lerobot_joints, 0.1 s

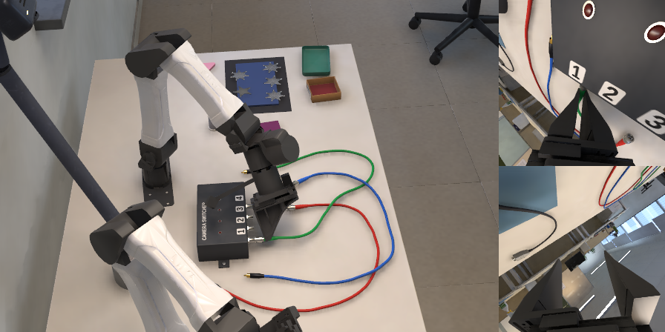R joints -51 -21 138 45 24 -40, 292 -360 123, 79 47 -39, -27 85 46, 75. L joints 37 3 131 14 74 42, 288 31 31, 24 -53 -81, 8 85 -53, 8. Camera 128 -1254 1316, 8 76 -64, 99 -14 -5
{"right_j1.pos": -51.3, "right_j2.pos": -21.2, "right_j3.pos": 137.6, "right_j4.pos": 45.4, "right_j5.pos": 24.5, "right_j6.pos": -40.4, "right_grip.pos": 100, "left_j1.pos": 37.3, "left_j2.pos": 2.6, "left_j3.pos": 131.1, "left_j4.pos": 14.3, "left_j5.pos": 73.8, "left_j6.pos": 41.5, "left_grip.pos": 11}

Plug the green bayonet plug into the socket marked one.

{"right_j1.pos": -51.3, "right_j2.pos": -21.2, "right_j3.pos": 137.6, "right_j4.pos": 45.4, "right_j5.pos": 24.5, "right_j6.pos": -40.4, "right_grip.pos": 100, "left_j1.pos": 37.5, "left_j2.pos": 2.3, "left_j3.pos": 131.5, "left_j4.pos": 14.2, "left_j5.pos": 73.9, "left_j6.pos": 42.1, "left_grip.pos": 0}
